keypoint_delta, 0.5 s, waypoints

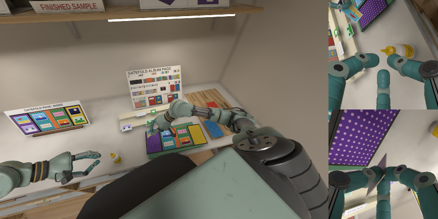R -68 587 333, -60 79 -11, -78 -61 -14, 0, tips 0 -9 145, 6 4 144, -5 4 144. L -301 508 155, 60 67 44, 24 37 -90, 14, tips 0 15 147, 13 -7 147, -14 -7 147. Base. Head -29 49. Camera 685, 0 75 66, 100 0 0

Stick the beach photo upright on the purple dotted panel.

R499504499504503500497498499t500513493i484491489m516491489 L501500500i500500500m500501500
